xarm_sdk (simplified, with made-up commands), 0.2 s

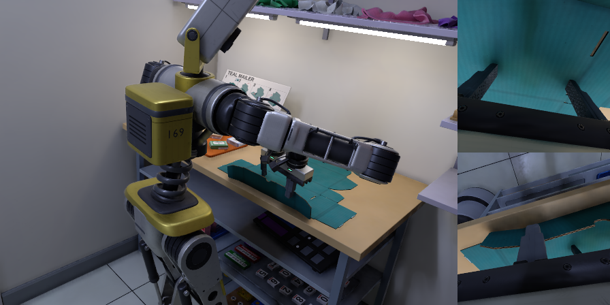R 340 -125 63, 10 13 -99, -9 99 12, 0. L 446 32 16, 19 2 -98, -9 100 0, 109. Base. Camera -516 -812 660, 59 70 -40, 78 -62 8
right.set_servo_cartesian([340.1, -125.4, 62.5, 173.0, 6.2, -175.8])
right.set_gripper_position(0)
left.set_servo_cartesian([446.1, 31.8, 16.3, 180.0, 10.7, -174.7])
left.set_gripper_position(846)
base.move(0.0, 0.0, 0.0)

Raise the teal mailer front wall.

right.set_servo_cartesian([341.7, -124.9, 61.1, 172.9, 6.1, -175.8])
right.set_gripper_position(1)
left.set_servo_cartesian([442.8, 35.2, 1.2, 179.4, 10.0, -175.4])
left.set_gripper_position(850)
base.move(0.1, 0.0, 0.0)
